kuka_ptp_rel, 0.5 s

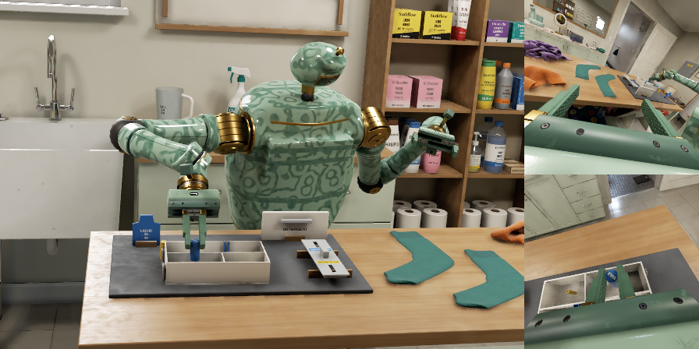R joints 137 81 -121 102 -136 60 33, 625 -520 97, 72 -21 -66, -28 -96 0, 20. L joints -21 20 87 142 -72 91 -55, 283 366 179, 79 -61 -7, -59 -78 19, 110. Torso joints 178. Base. Camera 2038 -1064 652, -87 43 -26, 43 90 5

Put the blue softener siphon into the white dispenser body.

R: PTP_REL {A1 -3.55, A2 -0.43, A3 -0.41, A4 -0.66, A5 -1.16, A6 -3.58, A7 3.91}
R: GRIP(1.2)
L: PTP_REL {A1 0.02, A2 0.07, A3 -0.07, A4 0.06, A5 -0.05, A6 -0.11, A7 0.13}
